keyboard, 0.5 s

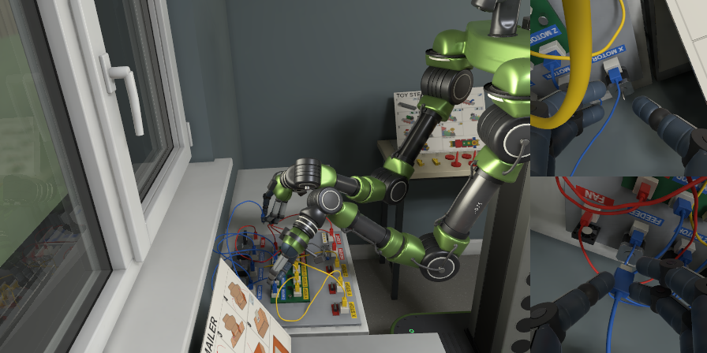R -51 716 1199, -48 87 9, 31 26 -91, 14, tips 0 -12 145, 12 23 146, -12 15 145. L -33 736 922, -52 85 -3, -37 -26 -89, 23, tips 0 21 145, 12 -19 146, -12 -19 147. Base. Camera 877, -3 44 90, 100 8 0

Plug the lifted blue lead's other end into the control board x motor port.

R> d19 f18 s107 i1 q1 j2 x14 L> d111 r36 s42 i8 q1 l5 x1
